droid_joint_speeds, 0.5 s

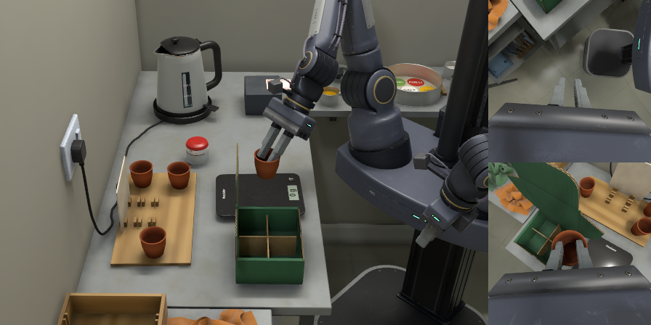R joints 12 2 28 129 -67 33 70, 434 -203 209, 61 -8 -79, -13 -99 0, 23. L joints 54 31 75 101 -33 74 -60, 422 194 213, 0 -31 -95, -100 0 0, 16. Torso joints 505. Base. Camera 1325 585 1046, -58 -56 -58, -70 72 1

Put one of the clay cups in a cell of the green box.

[-0.30, 0.83, -0.05, -0.46, -0.56, 0.32, 0.58, 0.77, 0.01, 0.00, 0.00, 0.00, 0.00, 0.00, 0.00, 0.86, 0.000, 0.000, 0.000, 0.000]
